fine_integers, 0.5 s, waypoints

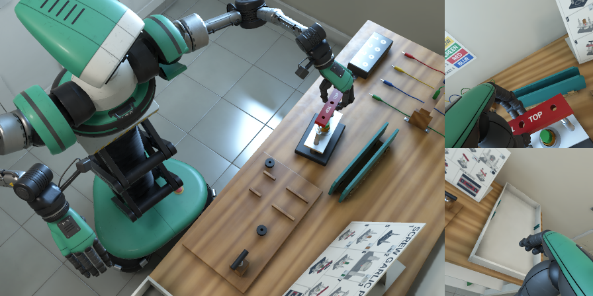R 457 -299 1168, 0 0 -100, 100 0 0, 96, tips 15 -12 123, 21 106 124, 4 106 125, -13 107 122, -28 104 102. L 518 465 1098, 3 -4 -100, -92 -38 -2, 26, tips 13 -25 124, 23 -65 126, 7 -66 125, -10 -43 56, -22 -42 51. Base. Camera 935 -289 2223, -39 32 -86, 65 76 -2
45727,-29877,116816,-22212,-22212,8,9600,1497,-1204,12306,2110,10564,12424,396,10632,12532,-1253,10668,12163,-2814,10435,10223,51813,46502,109805,25970,-17395,795,2553,1308,-2522,12439,2337,-6507,12589,656,-6642,12514,-988,-4275,5555,-2166,-4158,5094,0,0,0

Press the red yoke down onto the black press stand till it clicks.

45705,-29868,116826,-22213,-22214,2,9600,1492,-1200,12307,2112,10562,12425,393,10631,12533,-1256,10666,12164,-2816,10434,10224,51797,46471,106677,25966,-17401,797,1101,1935,-6434,10827,2050,-4324,11780,573,-4757,11716,-999,-4298,5515,-2101,-4074,5169,2,6,0
